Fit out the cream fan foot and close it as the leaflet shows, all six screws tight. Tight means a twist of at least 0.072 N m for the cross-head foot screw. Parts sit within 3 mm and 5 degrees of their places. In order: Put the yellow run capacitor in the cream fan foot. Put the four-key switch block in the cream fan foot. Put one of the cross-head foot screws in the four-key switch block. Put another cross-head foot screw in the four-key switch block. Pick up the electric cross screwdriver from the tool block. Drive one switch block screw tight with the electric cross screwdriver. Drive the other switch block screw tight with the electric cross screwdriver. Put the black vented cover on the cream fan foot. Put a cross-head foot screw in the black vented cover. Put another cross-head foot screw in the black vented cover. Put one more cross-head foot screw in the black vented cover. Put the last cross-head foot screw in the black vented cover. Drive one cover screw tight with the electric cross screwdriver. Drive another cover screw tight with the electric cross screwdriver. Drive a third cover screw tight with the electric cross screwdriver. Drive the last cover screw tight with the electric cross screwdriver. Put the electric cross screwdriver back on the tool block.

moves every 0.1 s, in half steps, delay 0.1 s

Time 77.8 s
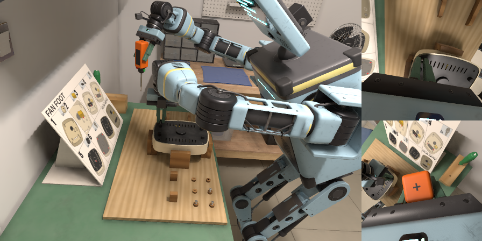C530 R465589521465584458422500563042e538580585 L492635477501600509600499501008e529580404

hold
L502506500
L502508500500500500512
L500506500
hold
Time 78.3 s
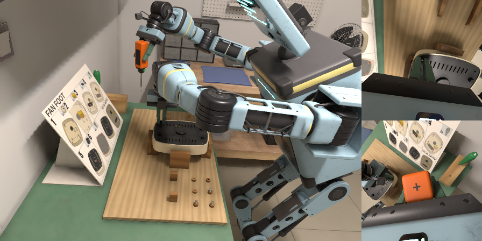C530 R465589521465584458422500563042e538580585 L493636476501600509600499501010e529581404

hold
L500496500
L500474498
L505452490
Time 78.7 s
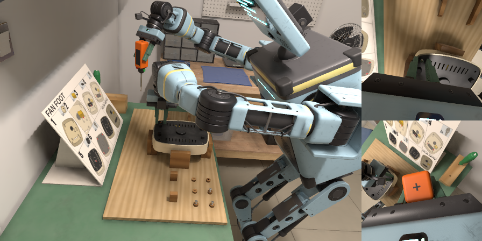C530 R465589521466584458422500563042e538580585 L492636476501600509600499501020e529581404

L525458462
L547478431
L558496414
L561502408500500498503e526492396
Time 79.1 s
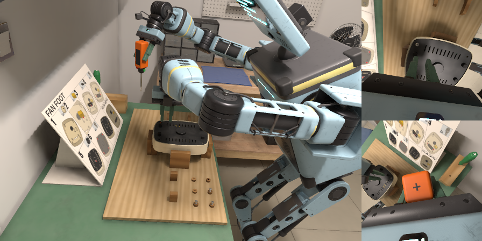C530 R465589521465584458422500563042e538580585 L499629466500600509600500501020e530577394

L563504408
L563502410
L563504410
L563506408
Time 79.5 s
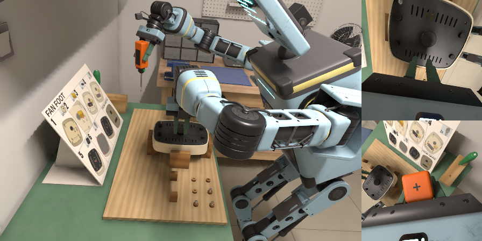C530 R465589521466584458422500563042e538580585 L512629447501600509600499501023e537576372

L561516408
L559526412500502498500
L558542416e568518421
L554554420
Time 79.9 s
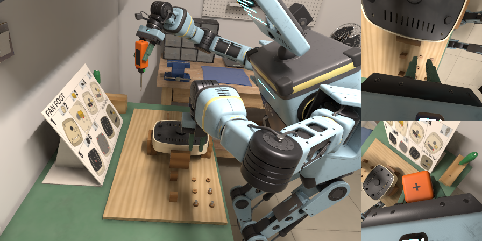C530 R465589521465584458422500563042e538580585 L525633427501600509600499500023e549579352

L552558422
L549558427500498498500
L538552447
L522544468500500500500
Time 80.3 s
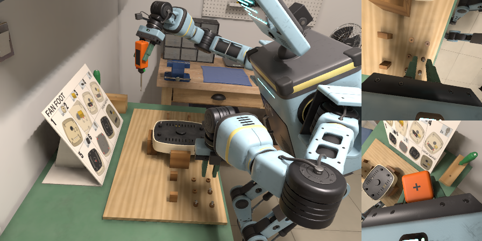C530 R465589521466584458422500563042e538580585 L536646411502600509600498501023e566585337

L509526487
L502512496
hold
hold
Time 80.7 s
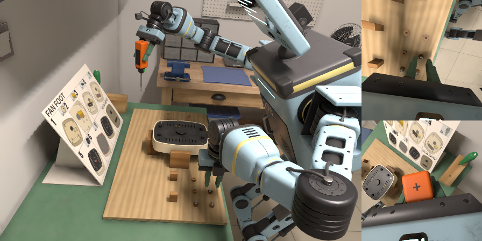C530 R465589521466584458422500563042e538580585 L538651409501600509600499501023e571588334

hold
L498512500
L498524500
L500528498500500498500
L500524498
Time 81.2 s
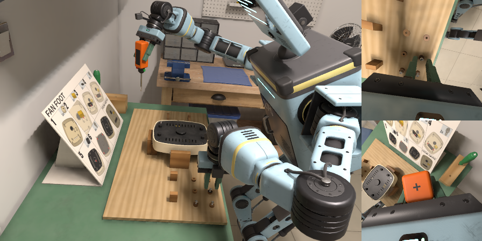C530 R465589521465584458422500563042e538580585 L538653409501600509600499501023e570589335

L500512500
hold
L500500500
L500500500500500500477
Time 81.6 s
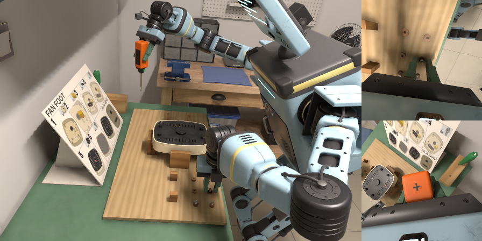C530 R465589521465584458422500563042e538580585 L538656409502600509600498501023e570590335

hold
hold
hold
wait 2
L500472506
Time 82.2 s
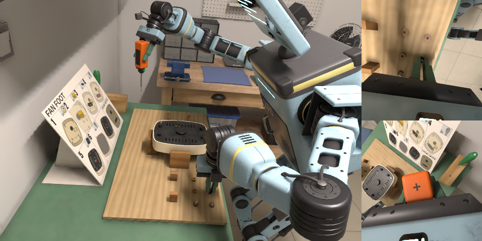C530 R465589521465584458422500563042e538580585 L538656409502600509600498501008e570590335

L499442516e488470505
L497426542e464462519
L497420566e443462536
L496418576500500500500e434460551
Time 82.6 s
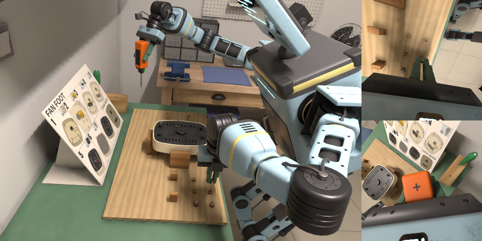C530 R465589521466584458422500563042e538580585 L537646413502600510600498501008e567585337

L494422580e433458559
L493442590e428464573
L493466600e425476587
L492486608e429480595
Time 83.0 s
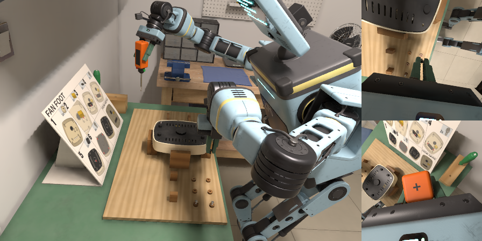C530 R465589521466584458422500563042e538580585 L536631430502600509600498501008e551577350

L492496612
L492500612
L490498610
L490500610
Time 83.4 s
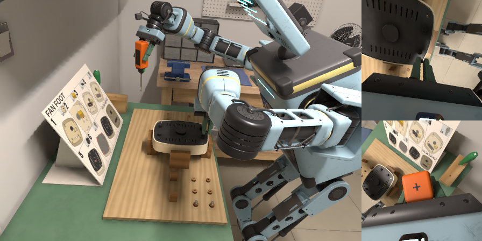C530 R465589521466584458422500563042e538580585 L534629454502600509600498501008e537574372

L492502604
L495518574e485500573
L495530536e493506538
L497526512e497510514
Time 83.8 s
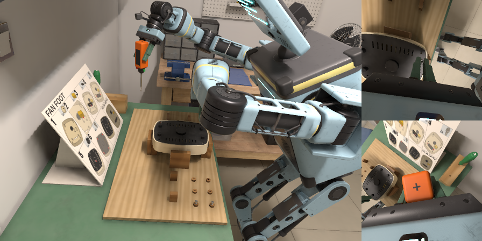C530 R465589521466584458422500563042e538580585 L533630475502600508600498501008e531574393

L500514500e498512502
L500500500
hold
hold
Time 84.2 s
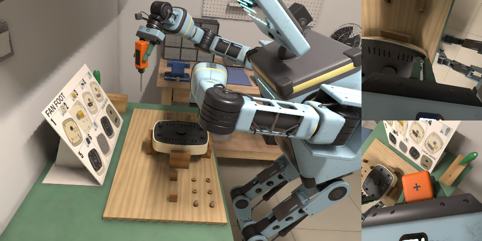C530 R465589521466584458422500563042e538580585 L532634477502600509600498501008e530576394

hold
hold
L498504498
L498506498
L498506498
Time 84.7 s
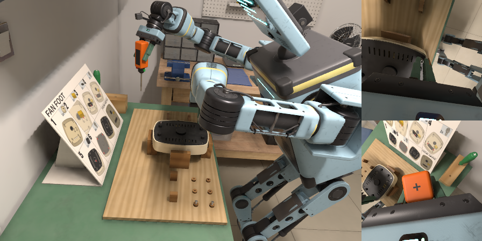C530 R465589521465584458422500563042e538580585 L532634476502600509600498501008e530576394

L500504498
L500506500
L500506500
L500504500
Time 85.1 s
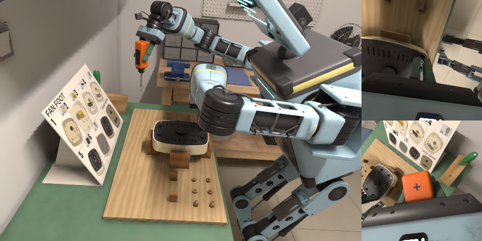C530 R465589521465584458422500563042e538580585 L532635476502600509600498501008e530576394

hold
hold
L500504500
L500508500500500500512
hold
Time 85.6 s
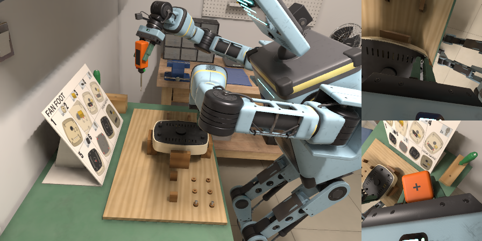C530 R465589521465584458422500563042e538580585 L532636476502600509600498501008e530577394

hold
L504502500
L504498498
L502476496
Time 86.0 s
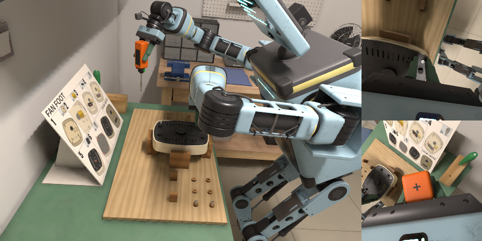C530 R465589521466584458422500563042e538580585 L532637476502600509600498501020e530577394

L499454488
L495460454
L494482417500500500503
L493496397
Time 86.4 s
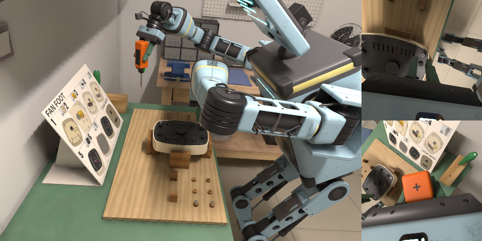C530 R465589521465584458422500563042e538580585 L532630472502600509600498501020e531574389

L492502391
L492504393498500500500e543504403
Re502496502 L492504393e553502404
L492506393e559508406
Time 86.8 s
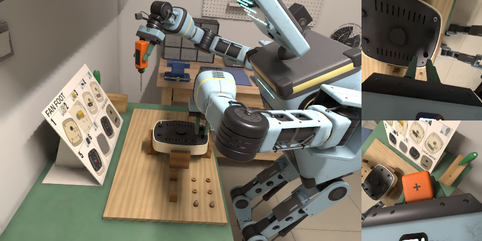C530 R465589521465584458422500563042e538581585 L530630449502600510600498501023e539575367

L492512393500500502500e564512414
L493530397
L491536401
L491544401
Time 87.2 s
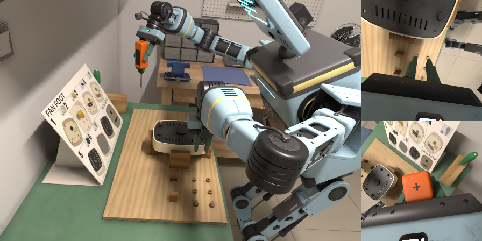C530 R465589521466584458422500563042e538580585 L528633426501600510600499501023e553578348

L493544401
L493544403
L493542409e561512464
L495542433
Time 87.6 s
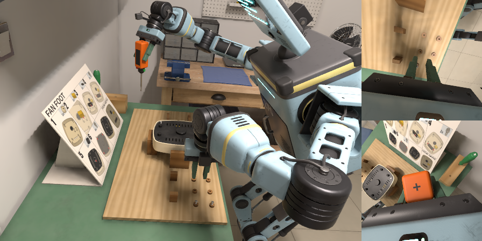C530 R465589521465584458422500563042e538580585 L526643405501600510600499501023e569585335

L497538460
L499526482
L500512494
hold
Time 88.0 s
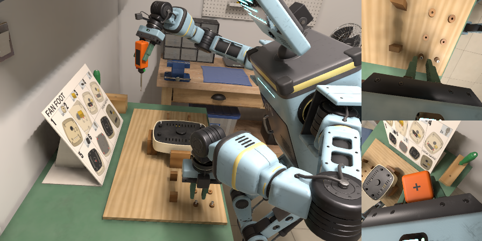C530 R465589521466584458422500563042e538580585 L526650395501600510600499501023e576587332

hold
hold
L498512502498500498500
L498524502
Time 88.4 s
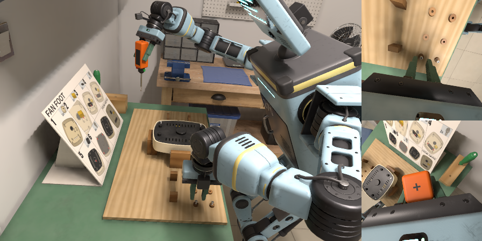C530 R465589521465584458422500563042e538580585 L526651395501600509600499501023e576587332

L498526500
L500522500
L502514500
L500504500500502500500
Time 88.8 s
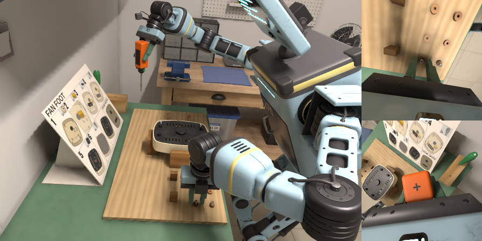C530 R465589521465584458422500563042e538580585 L525656395502600509600498501023e574589333

hold
L500500500500500500477
hold
hold
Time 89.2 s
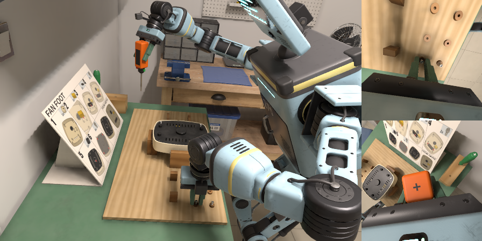C530 R465589521465584458422500563042e538580585 L525656395502600509600498501009e574589333

hold
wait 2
L498476504
L493452514
L477444538
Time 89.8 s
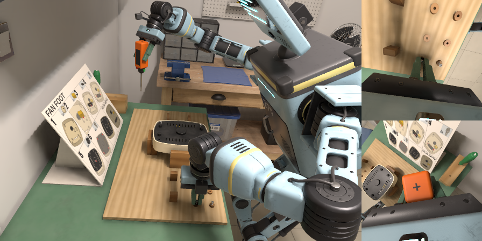C530 R465589521466584458422500563042e538580585 L525655395502600509600498501008e574588333

L463448561e435476539
L457448573
L455448573
L457448573502500500500
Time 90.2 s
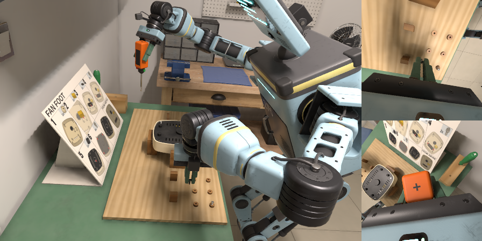C530 R465589521466584458422500563042e538580585 L518643407502600508600498500008e562584340

L456450575
L454454575
L452462577500498502500e445472570
L452476581
